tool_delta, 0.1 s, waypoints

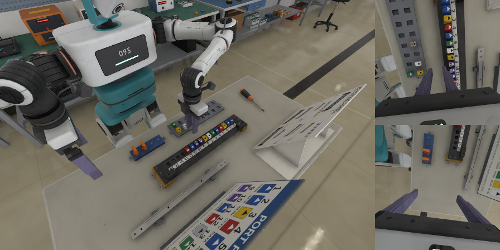R -297 431 247, 0 100 0, 61 0 -79, 128. L 12 579 475, 0 100 -1, 62 -1 -79, 32. Base. Camera 679, -1 76 65, 100 1 0

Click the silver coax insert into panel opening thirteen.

R500500500500500499500 L521481499501500501500 B499500500
